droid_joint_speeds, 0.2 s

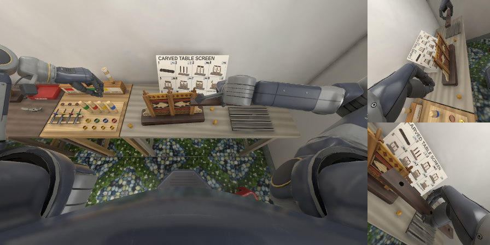R joints 45 89 -93 125 45 -92 72, 437 -170 272, 6 -26 -96, 100 6 5, 29, tips 15 25 125, 23 69 125, 6 69 125, -10 43 56, -22 42 51. L joints 81 73 -66 88 105 -86 -51, 443 359 308, 4 -7 -100, -56 83 -9, 0, tips 15 -44 124, 24 -52 126, 6 -53 125, -10 -41 61, -21 -41 55. Torso joints 644. Base. Head 0 62. Camera 98 1 706, 47 0 -88, 0 -100 0

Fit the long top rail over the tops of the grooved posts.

[-0.82, 0.27, 0.43, -0.09, 0.55, -0.64, 0.42, 0.85, 0.000, 0.000, 0.000, 0.004, 0.006, 0.004, 0.000, 0.000, 0.000, 0.000, 0.000, 0.000, 0.000, 0.000, 0.000, 0.01, -0.01, -0.02, 0.01, 0.00, 0.01, -0.01, 1.00, 0.000, 0.000, 0.000, 0.000, 0.000, 0.000, 0.000, 0.000, 0.000, 0.000, 0.000, 0.000, 0.000, 0.000, 0.000, 0.006, 0.000, 0.000, 0.00, 0.00, 0.00]
